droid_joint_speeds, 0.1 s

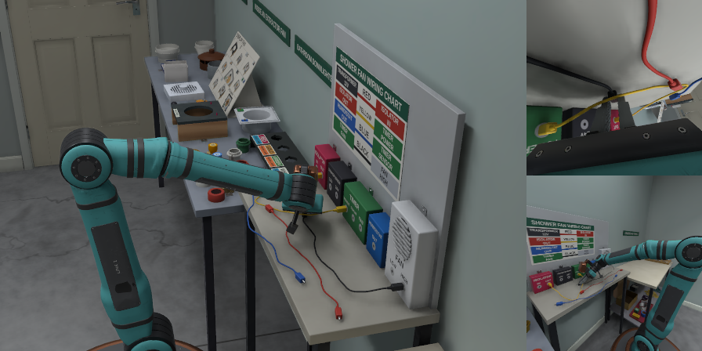R joints -3 -15 126 52 60 -92, 536 183 21, 24 70 -67, -95 32 0, 14. Camera 137 -1502 1019, 14 88 -46, 99 -16 0

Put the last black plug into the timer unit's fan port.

[-0.01, -0.06, -0.03, -0.04, -0.08, 0.21, 1.00]
